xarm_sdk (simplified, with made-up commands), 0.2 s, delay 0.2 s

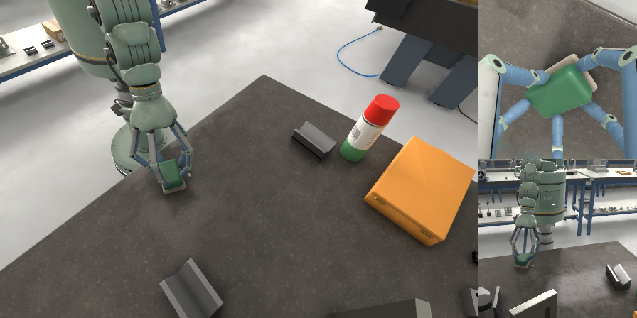R 609 -257 37, 28 -17 -94, 51 86 0, 52, tips 0 -27 191, 42 -14 191, 20 28 191, -20 28 191, -40 -13 191. Camera 930 -425 550, -34 49 -80, 78 63 6
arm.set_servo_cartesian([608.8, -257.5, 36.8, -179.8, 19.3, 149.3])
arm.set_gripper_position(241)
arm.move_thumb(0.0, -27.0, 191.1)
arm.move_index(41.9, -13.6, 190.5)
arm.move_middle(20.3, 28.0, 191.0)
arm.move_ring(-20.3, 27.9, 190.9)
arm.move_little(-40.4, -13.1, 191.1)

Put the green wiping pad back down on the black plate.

arm.set_servo_cartesian([618.1, -237.0, 31.4, -180.0, 18.9, 149.3])
arm.set_gripper_position(171)
arm.move_thumb(-1.0, -8.1, 185.0)
arm.move_index(18.8, -14.6, 186.5)
arm.move_middle(7.3, 18.0, 187.0)
arm.move_ring(-13.3, 4.9, 184.8)
arm.move_little(-9.4, -13.1, 183.1)
